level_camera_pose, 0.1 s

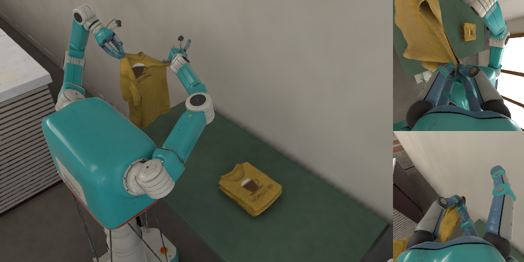R -101 757 1415, -13 20 97, 58 81 -9, 0, tips 0 -5 124, 75 0 122, 0 3 127, -76 0 121. L -319 672 1226, 65 67 -36, 74 -67 9, 0, tips 0 5 124, 9 0 126, 0 -8 126, -5 0 124. Base. Camera 1929, -1 67 74, 100 1 0
R475689604487520597558581491000t500500500i500500500m500500500r500500500 L420668557565567464574433509000t500500500i500500500m500500500r500500500 B500500500

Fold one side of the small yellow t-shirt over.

R475685603487517598558581493000t500527479i501500500m500458463r500500501 L420668556567566466572431509000t500472478i460500462m500540464r535500465
